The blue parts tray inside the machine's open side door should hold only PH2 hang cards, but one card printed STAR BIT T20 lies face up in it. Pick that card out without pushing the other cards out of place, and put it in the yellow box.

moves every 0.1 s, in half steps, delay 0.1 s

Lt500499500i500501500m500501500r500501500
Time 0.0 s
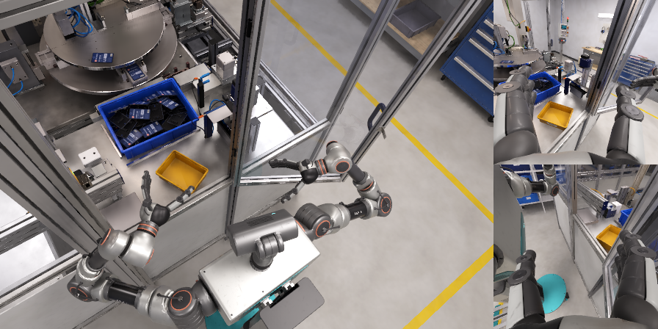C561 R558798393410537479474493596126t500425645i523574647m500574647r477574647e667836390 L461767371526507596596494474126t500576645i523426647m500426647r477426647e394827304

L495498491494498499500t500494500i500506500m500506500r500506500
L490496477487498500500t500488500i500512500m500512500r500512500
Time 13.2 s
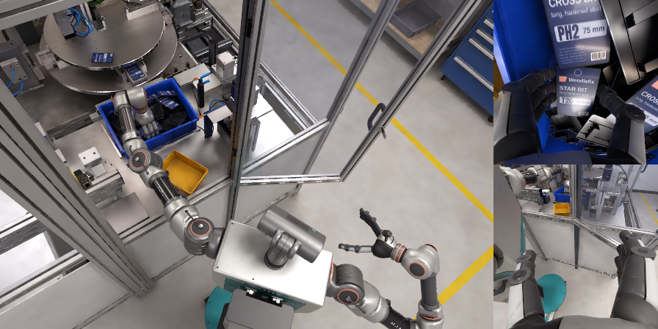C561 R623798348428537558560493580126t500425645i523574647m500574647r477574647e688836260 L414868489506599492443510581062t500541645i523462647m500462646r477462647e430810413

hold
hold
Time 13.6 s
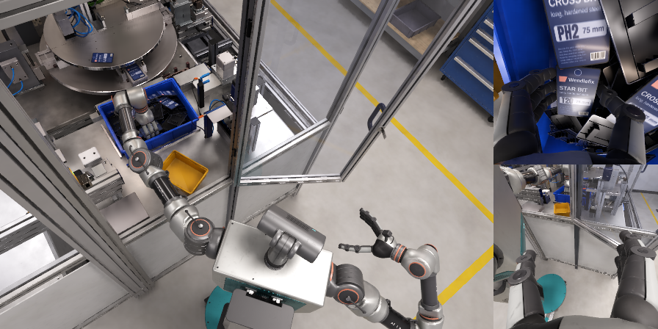C561 R623798348428537558560493580126t500425645i523574647m500574647r477574647e688836260 L414868489506599492443510581062t500541645i523462647m500462646r477462647e430810413

hold
hold
hold
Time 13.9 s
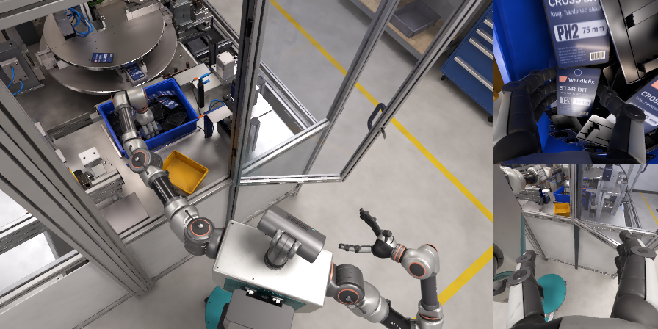C561 R623798348428537558560493580126t500425645i523574647m500574647r477574647e688836260 L414868489506599492443510581062t500541645i523462647m500462646r477462647e430810413

hold
hold
hold
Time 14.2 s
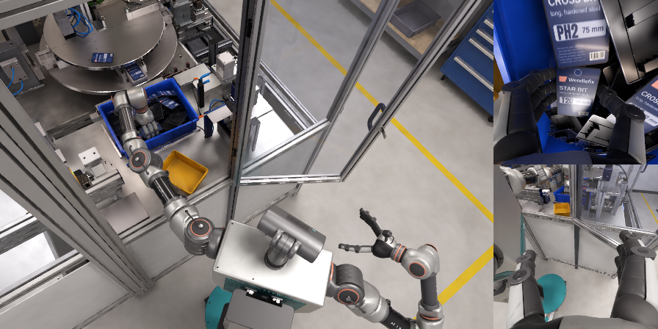C561 R623798348428537558560493580126t500425645i523574647m500574647r477574647e688836260 L414868489506599492443510581062t500541645i523462647m500462646r477462647e430810413

hold
hold
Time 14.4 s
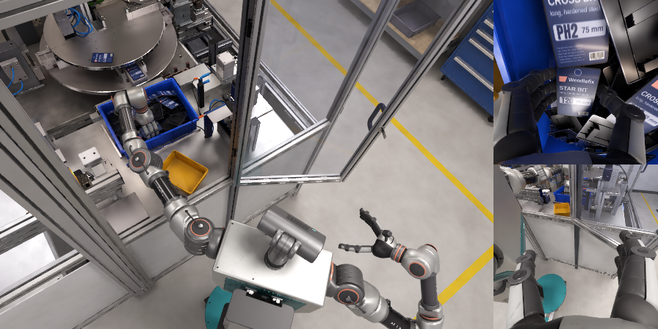C561 R623798348428537558560493580126t500425645i523574647m500574647r477574647e688836260 L414868489506599492443510581062t500541645i523462647m500462646r477462647e430810413

hold
hold
hold
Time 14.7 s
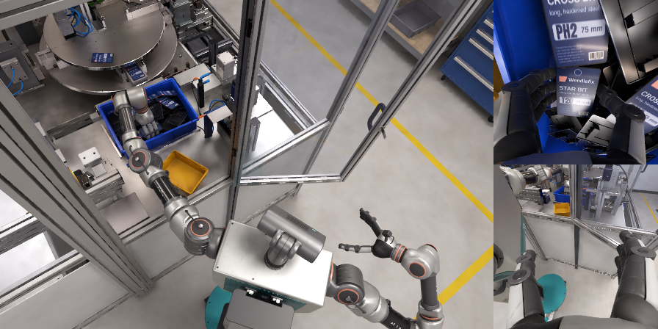C561 R623798348428537558560493580126t500425645i523574647m500574647r477574647e688836260 L414868489506599492443510581062t500541645i523462647m500462646r477462647e430810413

hold
hold
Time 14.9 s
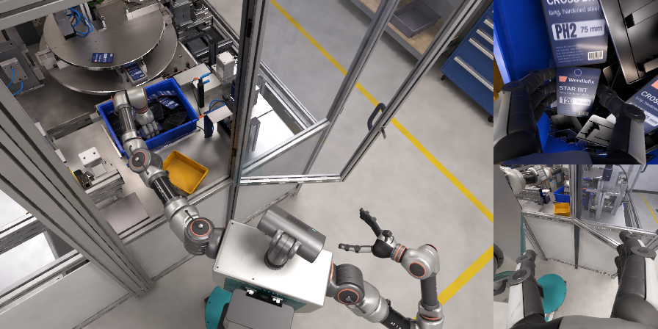C561 R623798348428537558560493580126t500425645i523574647m500574647r477574647e688836260 L414868489506599492443510581062t500541645i523462647m500462646r477462647e430810413

hold
hold
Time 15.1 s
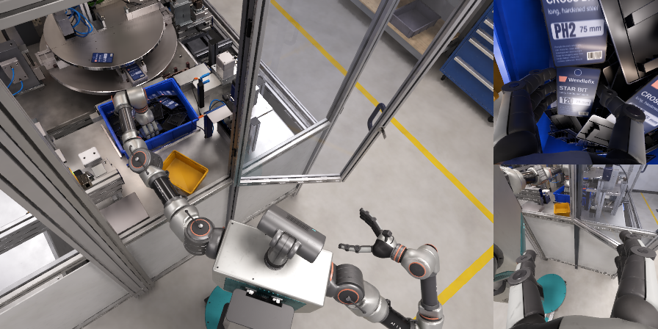C561 R623798348428537558560493580126t500425645i523574647m500574647r477574647e688836260 L414868489506599492443510581062t500541645i523462647m500462646r477462647e430810413

hold
hold
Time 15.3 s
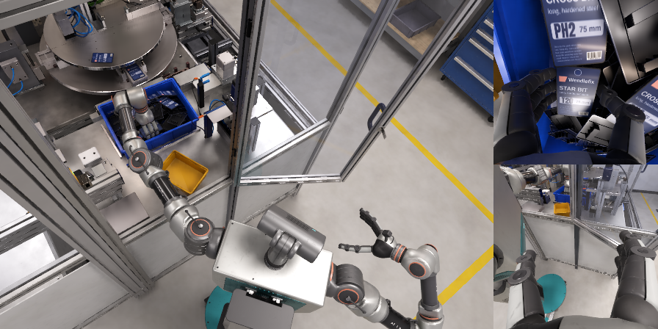C561 R623798348428537558560493580126t500425645i523574647m500574647r477574647e688836260 L414868489506599492443510581062t500541645i523462647m500462646r477462647e430810413

hold
Li500503500m500502500r500503500
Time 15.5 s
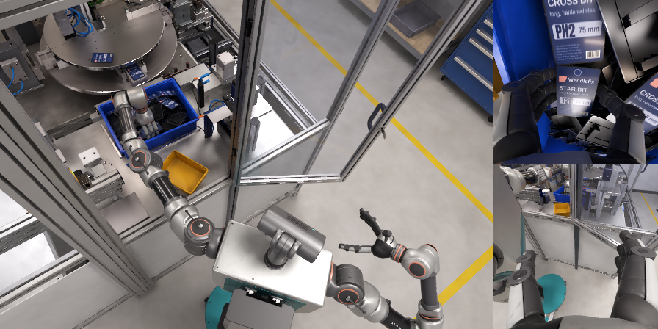C561 R623798348428537558560493580126t500425645i523574647m500574647r477574647e688836260 L414868489506599491443511581062t500541645i523462647m500462646r477462647e430811413

hold
hold
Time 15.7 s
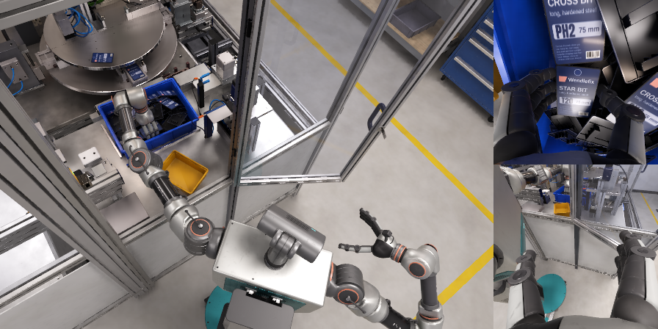C561 R623798348428537558560493580126t500425645i523574647m500574647r477574647e688836260 L414868489506599491443511581062t500541645i523462647m500462646r477462647e430811413

hold
hold
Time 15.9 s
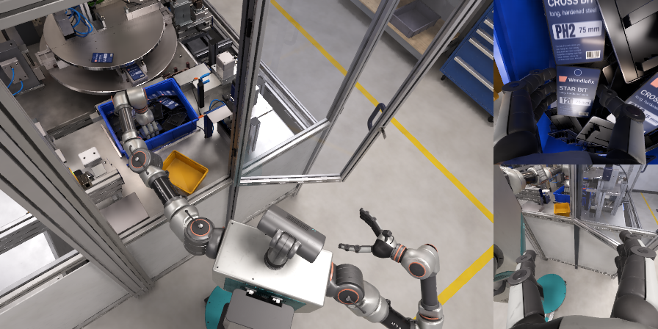C561 R623798348428537558560493580126t500425645i523574647m500574647r477574647e688836260 L414868489506599491443511581061t500541645i523462647m500462646r477462647e430811413

hold
hold
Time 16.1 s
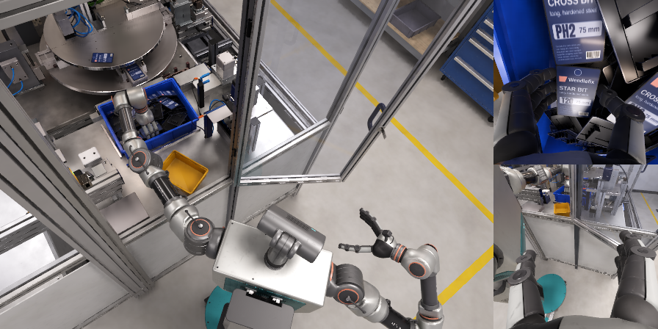C561 R623798348428537558560493580126t500425645i523574647m500574647r477574647e688836260 L414868489506599491443511581061t500541645i523462647m500462646r477462647e430811413

hold
hold
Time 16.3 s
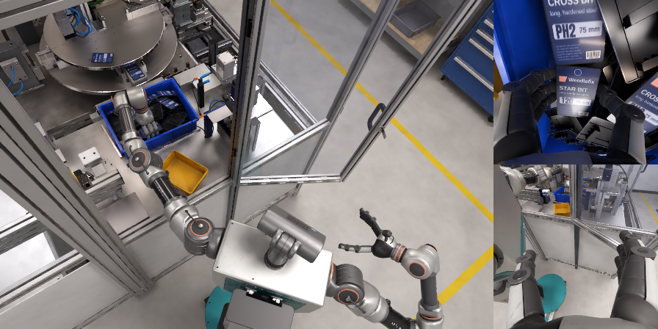C561 R623798348428537558560493580126t500425645i523574647m500574647r477574647e688836260 L414868489506599491443511581061t500541645i523462647m500462646r477462647e431811413

hold
hold
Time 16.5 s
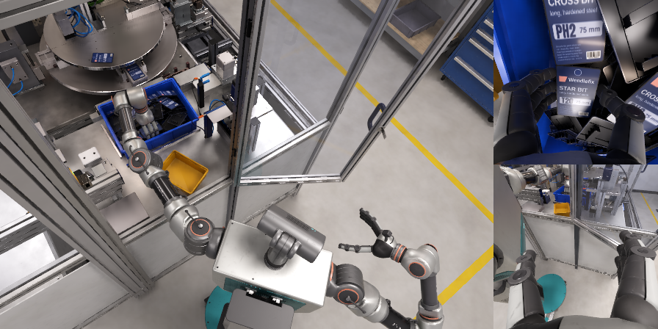C561 R623798348428537558560493580126t500425645i523574647m500574647r477574647e688836260 L414868489506599491443511581061t500541645i523462647m500462646r477462647e431811413

hold
hold
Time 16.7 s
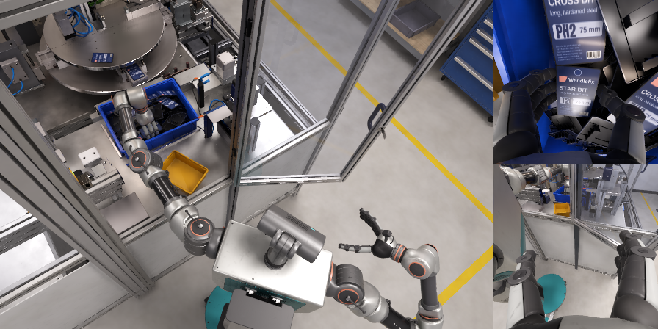C561 R623798348428537558560493580126t500425645i523574647m500574647r477574647e688836260 L414868489506599491443511581061t500541645i523462647m500462646r477462647e431811413

hold
hold
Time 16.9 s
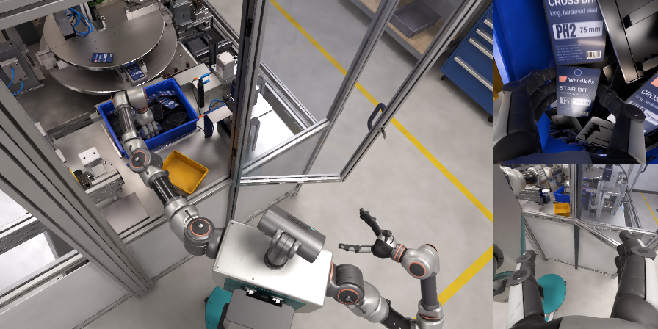C561 R623798348428537558560493580126t500425645i523574647m500574647r477574647e688836260 L414868489506599491443511581061t500541645i523462647m500462646r477462647e431811413

hold
hold
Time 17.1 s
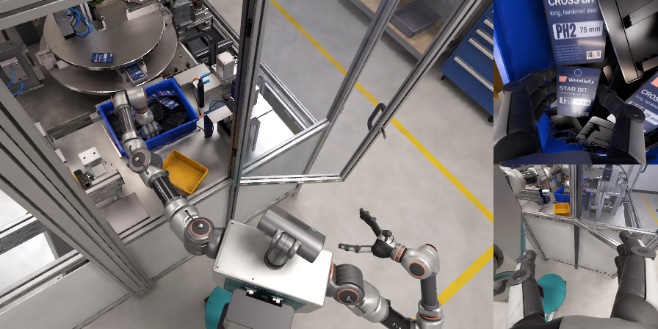C561 R623798348428537558560493580126t500425645i523574647m500574647r477574647e688836260 L414868489506599491443511581061t500541645i523462647m500462646r477462647e431811413

L505492504502508499500
L509484505502516499500
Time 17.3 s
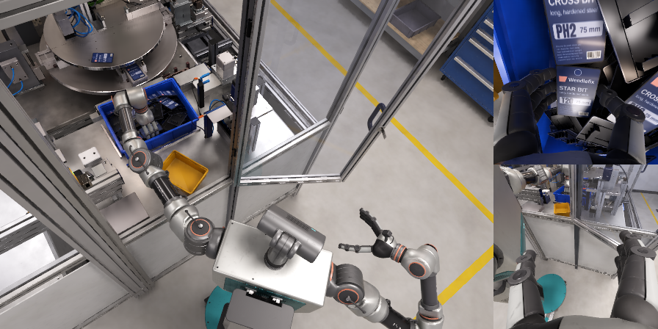C561 R623798348428537558560493580126t500425645i523574647m500574647r477574647e688836260 L414868489506599491443511581061t500541645i523462647m500462646r477462647e431811413

L511482501502524499500
L510482497502528499500
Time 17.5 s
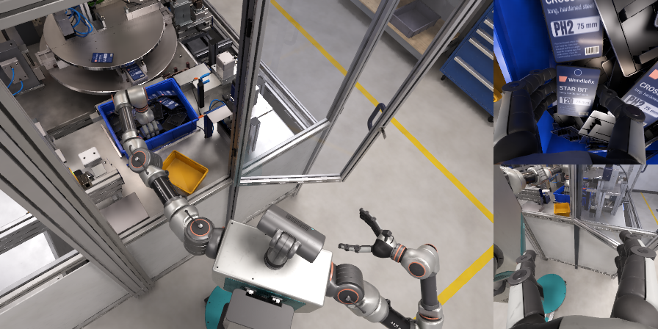C561 R623798348428537558560493580126t500425645i523574647m500574647r477574647e688836260 L415866489506599492448510585061t500541645i523462647m500462646r477462647e431810413

L505480494502520499500
L503476490
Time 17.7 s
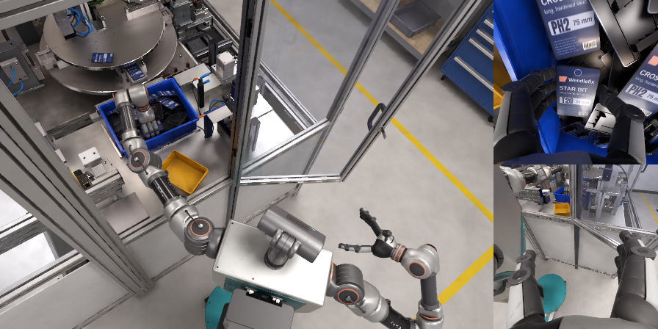C561 R623798348428537558560493580126t500425645i523574647m500574647r477574647e688836260 L416864489506599492458510590061t500541645i523462647m500462646r477462647e430810412

L499472488499502498500
L497468490
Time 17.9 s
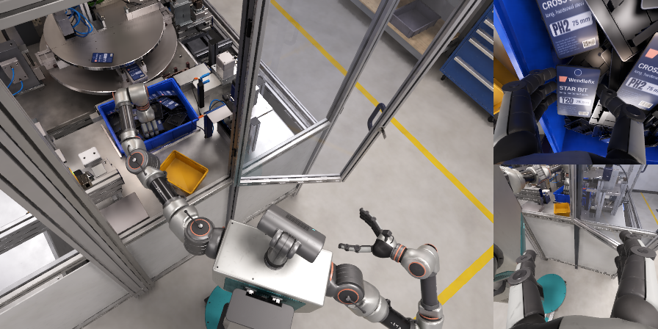C561 R623798348428537558560493580126t500425645i523574647m500574647r477574647e688836260 L417862488506600492461510591061t500541645i523462647m500462646r477463647e428809411

L497462492
L500458493500496500500
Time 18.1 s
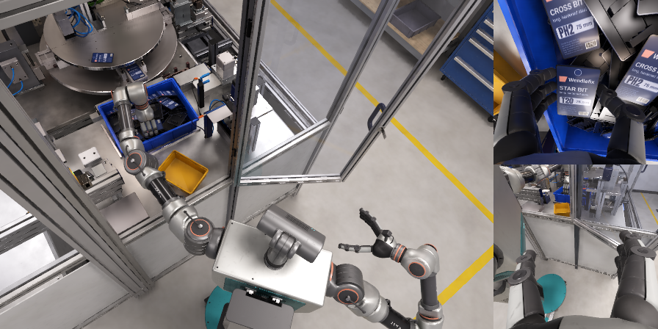C561 R623798348428537558560493580126t500425645i523574647m500574647r477574647e688836260 L416858487506599492461510592061t500541645i523462647m500462646r477463647e427808410

L507458490500478503500
L518462484499460506500
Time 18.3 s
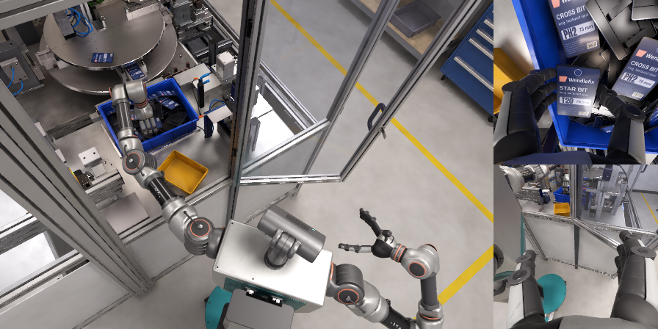C561 R623798348428537558560493580126t500425645i523574647m500574647r477574647e688836260 L416853486506599492460510591061t500541645i523462647m500462646r477463647e426806409

L531476468498448507500
L544490456499444506500
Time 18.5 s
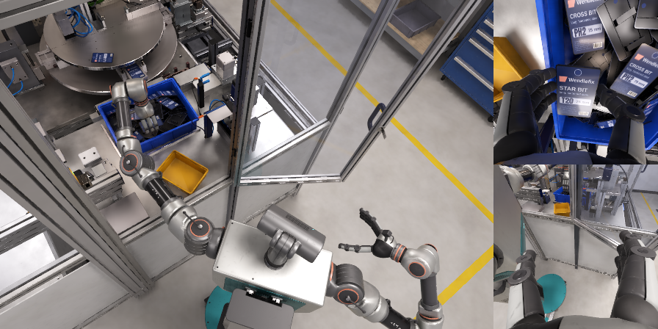C561 R623798348428537558560493580126t500425645i523574647m500574647r477574647e688836260 L418849484505600493447509584061t500541645i523462647m500462646r477463647e423806407

L548498451499448506500
L546498452500456503500
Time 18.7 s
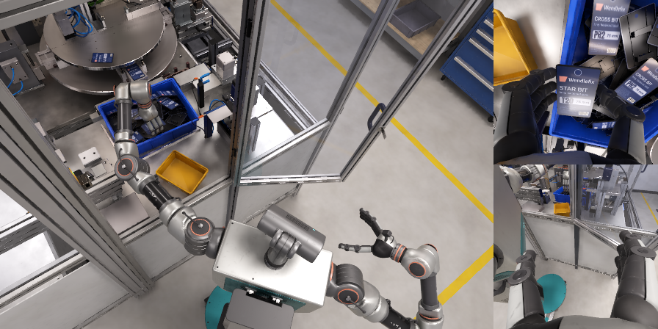C561 R623798348428537558560493580126t500425645i523574647m500574647r477574647e688836260 L423848480503600494430507571061t500541645i523462647m500462646r477463647e418808402

L539500462498470501500
L528502474497484500500
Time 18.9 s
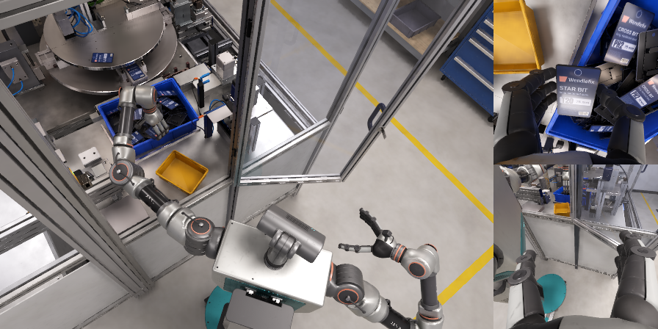C561 R623798348428537558560493580126t500425645i523574647m500574647r477574647e688836260 L428847474502600495418505558061t500541645i523462647m500462646r477463647e414809398

L515502486498492497500
hold
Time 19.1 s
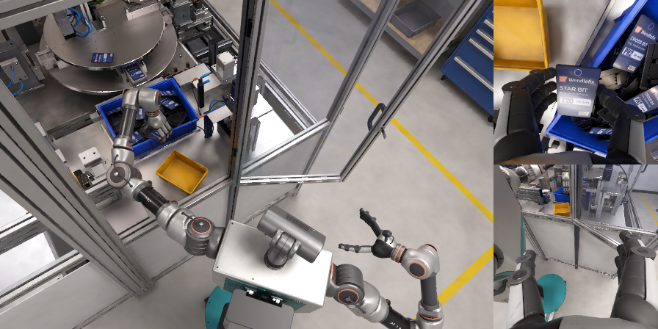C561 R623798348428537558560493580126t500425645i523574647m500574647r477574647e688836260 L431847471502600494415504552061t500541645i523462647m500462646r477463647e413809396

hold
hold
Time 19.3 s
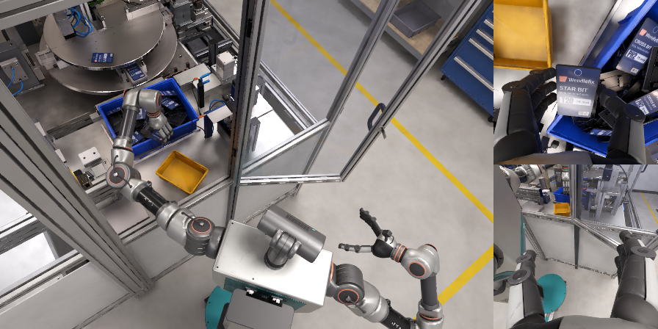C561 R623798348428537558560493580126t500425645i523574647m500574647r477574647e688836260 L431848471503600494414505551061t500541645i523462647m500462646r477463647e413809395

hold
hold
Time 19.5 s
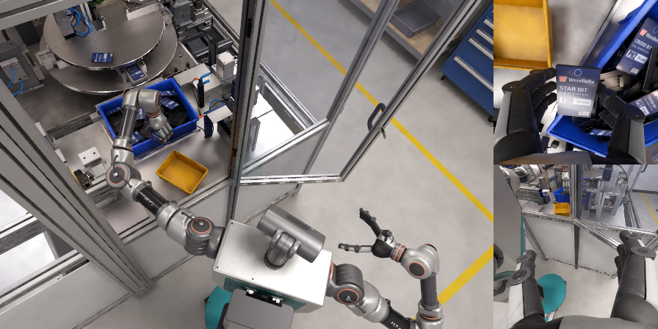C561 R623798348428537558560493580126t500425645i523574647m500574647r477574647e688836260 L431848471503600494414506551061t500541645i523462647m500462646r477463647e413809395

B499499500
B494492500
B485481500
